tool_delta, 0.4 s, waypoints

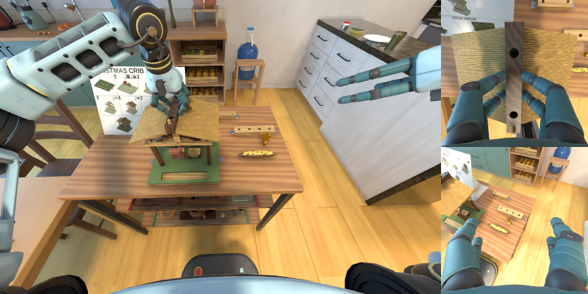R 320 169 322, -35 64 68, 89 0 45, 112, tips 19 -66 131, 19 66 131, -19 66 131, -19 -66 131. L -141 279 392, -1 98 21, 100 0 3, 20, tips 19 17 131, 19 -19 131, -19 -19 131, -19 17 130. Base. Head -2 50. Camera 539, 0 77 64, 100 0 0

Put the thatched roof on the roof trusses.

Ri500500500m500500500 L499499505500499501485t500481492i500529485m500528486r500474488 B500500500
